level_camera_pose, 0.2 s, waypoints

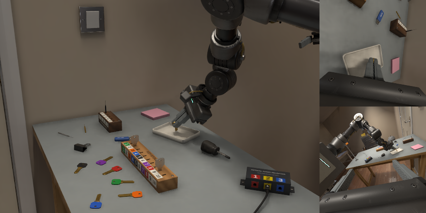R 544 183 1228, -69 19 -70, -67 20 72, 110. L 55 407 1048, -57 75 34, -28 -57 77, 1. Camera 452, 0 32 95, 100 0 0
R636546557431519430433520572110 L514602512443575534472443577001

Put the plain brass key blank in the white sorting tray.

L514602512443575534472443577030
